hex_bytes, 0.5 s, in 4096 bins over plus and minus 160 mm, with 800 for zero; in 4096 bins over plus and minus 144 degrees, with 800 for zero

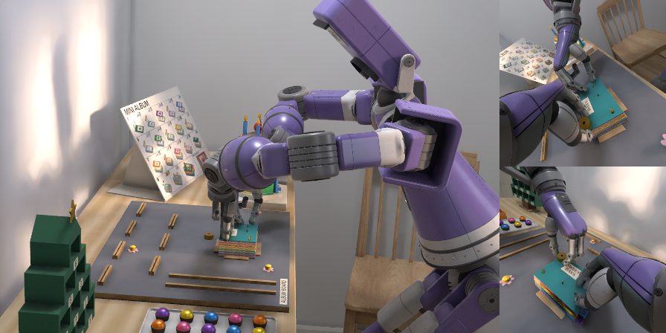R 30 686 1837, 8 94 -33, -97 -1 -26, 14, tips 15 33 124, 23 61 125, 6 62 125, -10 41 66. L -18 687 1746, 0 100 -1, -1 -1 -100, 24, tips 15 -27 125, 24 -66 125, 7 -66 126, -10 -40 66. Base. Camera 763, 2 28 96, 100 -6 0

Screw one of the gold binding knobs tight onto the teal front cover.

800800800800800800D798008008008008008008008008008008008008068087FF800807635C1280080080080080080080080080080280080D800800800
